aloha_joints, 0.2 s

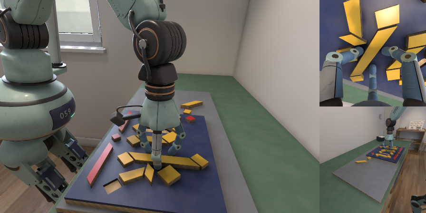R joints 26 40 92 5 41 -120, 479 -246 46, 1 -1 -100, -2 100 -1, 47, tips 0 -32 147, 27 16 147, -27 16 147. Torso joints 277. Base. Camera 514 -565 324, -10 90 -43, 99 12 2
[0.455, 0.693, 1.601, 0.084, 0.707, -2.100, 0.33, 0.000, -0.032, 0.147, 0.027, 0.016, 0.147, -0.027, 0.016, 0.147, 0.277, 0.000, 0.000, 0.000]

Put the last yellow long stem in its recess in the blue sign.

[0.454, 0.679, 1.601, 0.082, 0.722, -2.097, 0.33, 0.000, -0.032, 0.147, 0.027, 0.016, 0.147, -0.029, 0.017, 0.147, 0.277, 0.000, 0.000, 0.000]
